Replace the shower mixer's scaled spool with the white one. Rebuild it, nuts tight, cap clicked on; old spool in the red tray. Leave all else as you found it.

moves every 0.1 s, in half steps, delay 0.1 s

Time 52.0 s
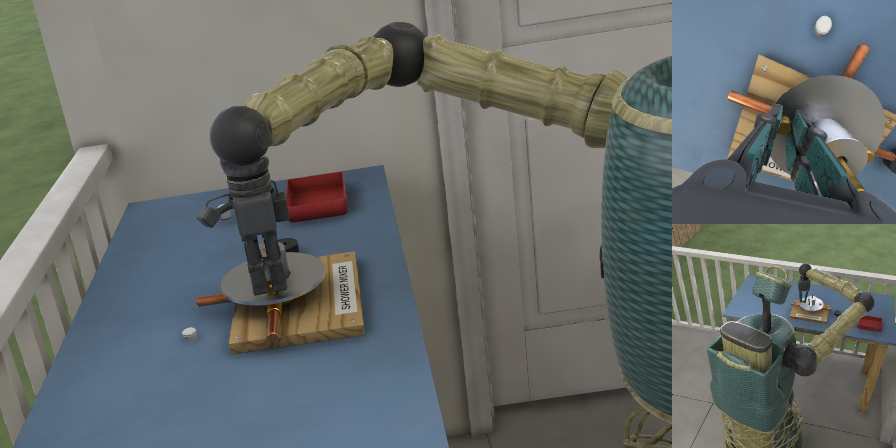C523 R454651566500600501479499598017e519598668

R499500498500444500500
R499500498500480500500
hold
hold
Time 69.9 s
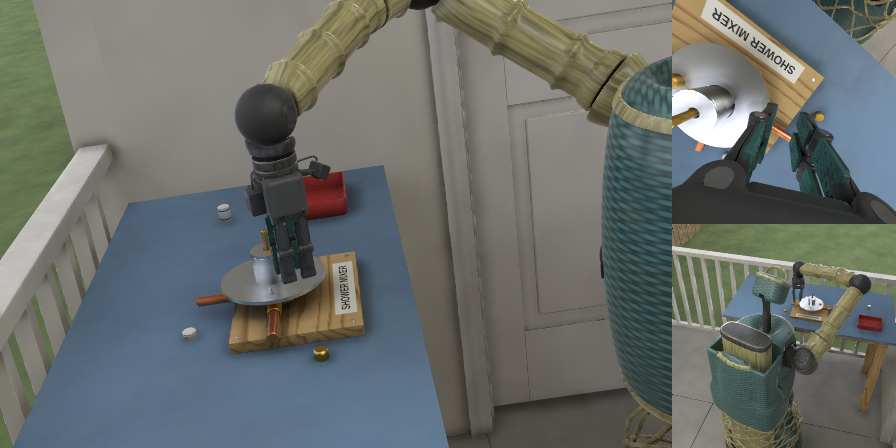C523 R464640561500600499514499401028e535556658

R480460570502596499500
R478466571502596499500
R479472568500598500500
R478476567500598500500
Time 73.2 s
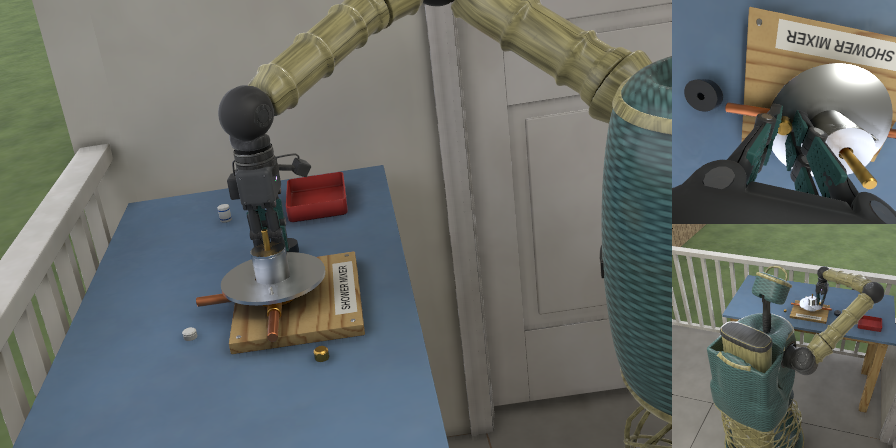C523 R454652597500600500500500400017e541565676

R497502499500390500500
R497502499500390500500
R497502499500390500500
R497502499500390500500
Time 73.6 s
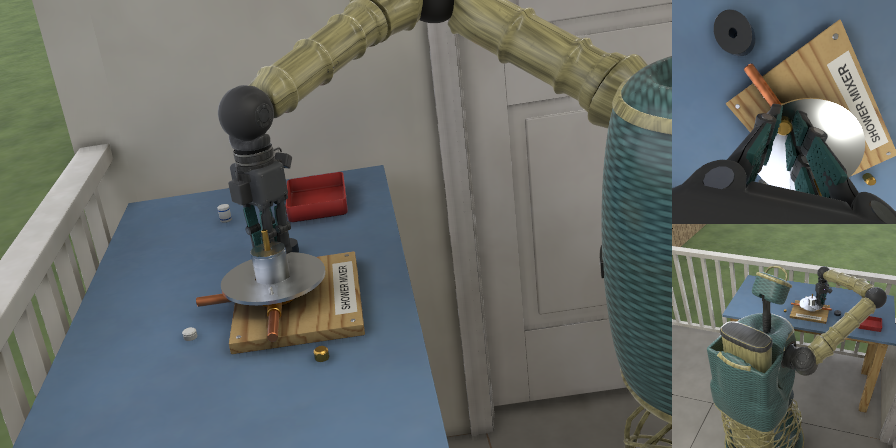C523 R454652597500600500579500438017e538575681

R497502499500390500500
R497502499500390500500
R497502499498390501500
R497502499498390501500
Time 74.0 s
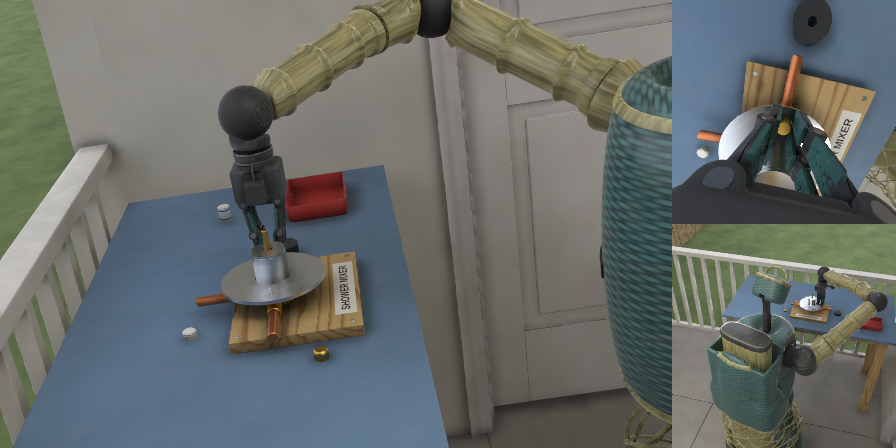C523 R453652597500600500600500504017e537581683

R498502501500392500500
R498502501500394500500e493534511
R498502501500396500500
R498502501500396500500
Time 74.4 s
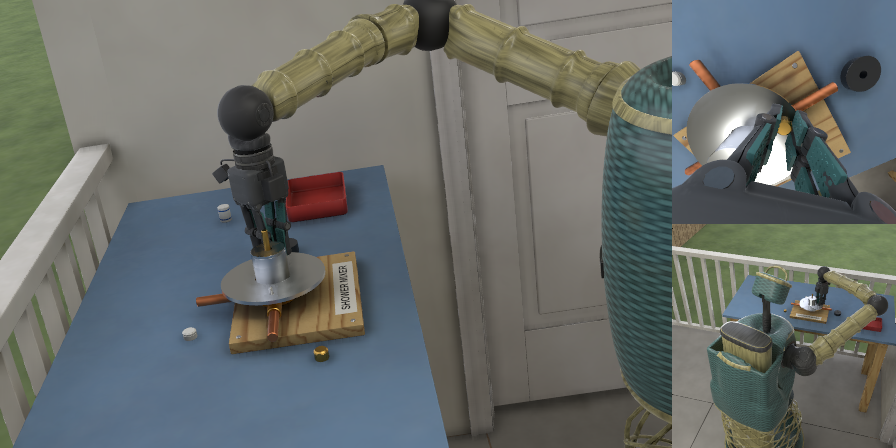C523 R453652597500600500559500581017e535589686

R498502501500396500500
R498502501500396500500
R498502501500396500500
R498502501500396500500e494532506
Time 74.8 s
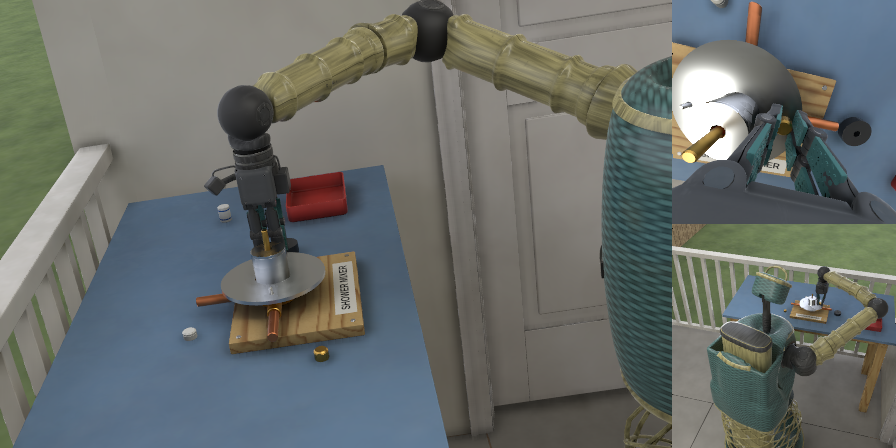C523 R453652597500600500496500600017e535592687

R498502501500422500500
R498502501500464500500
R498502501500490500500
hold
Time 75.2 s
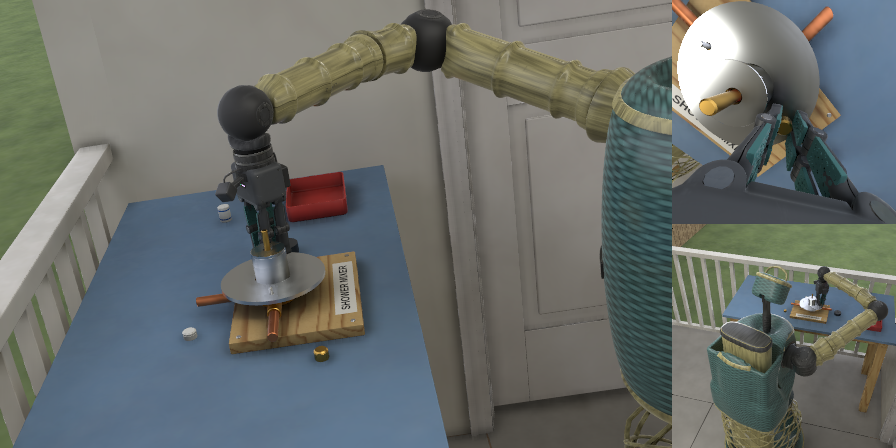C523 R453652597500600500446500584017e534596687

R500500500
hold
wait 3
R500500500500500500510
R500500500500500500506
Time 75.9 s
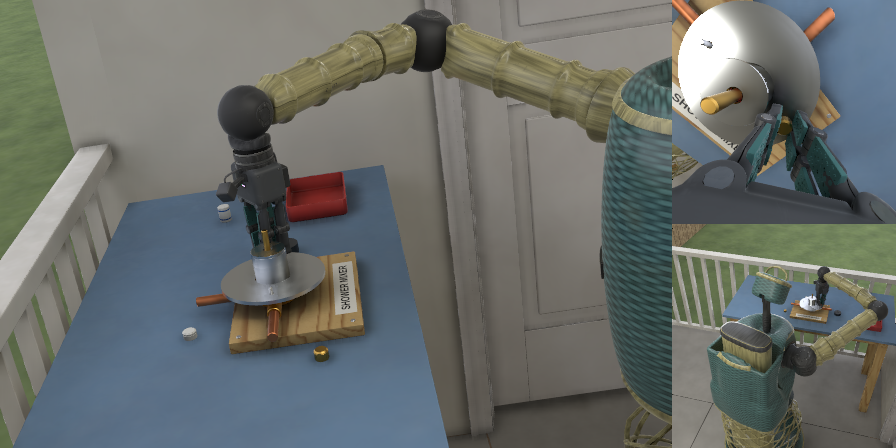C523 R453652597500600500445500584017e534597687

hold
hold
R499500498500520500500
R500500500500562500500
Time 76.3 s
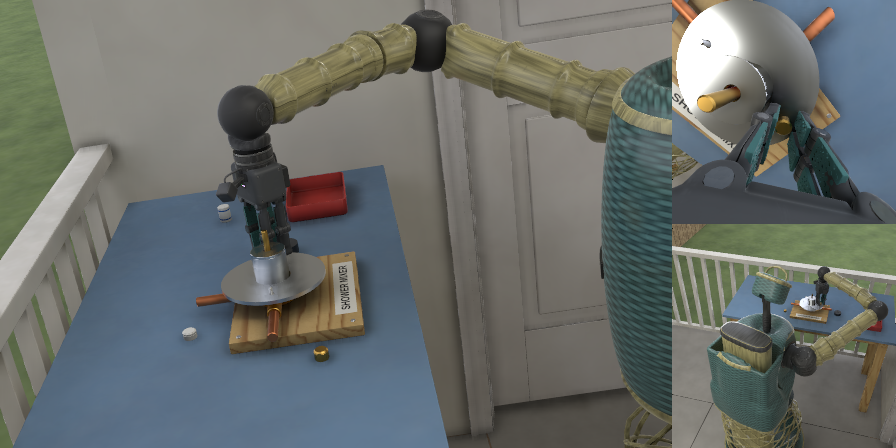C523 R453652597500600500447500585023e534596687

R500500500500594500500
R499500498500604500500
R499500498500606500500
R500498500500608500500
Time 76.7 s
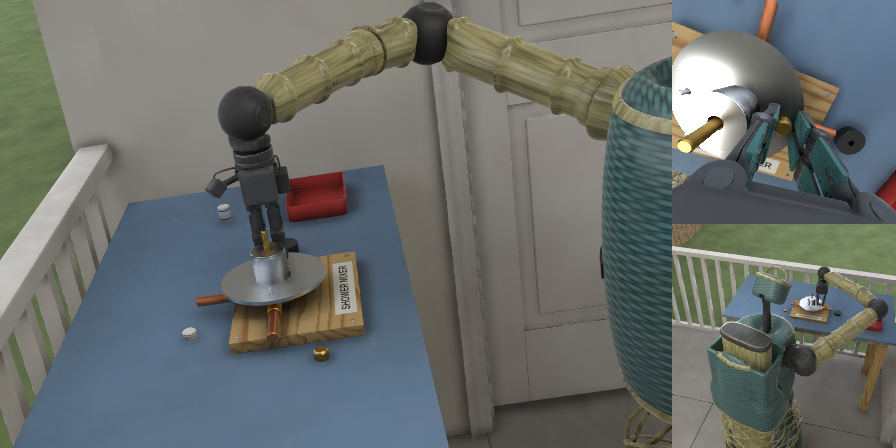C523 R453652597500600500501500600023e535592687

R502500499498608501500e505480496
R502500499500606500500
R500500500500606500500
R499498498500606500500
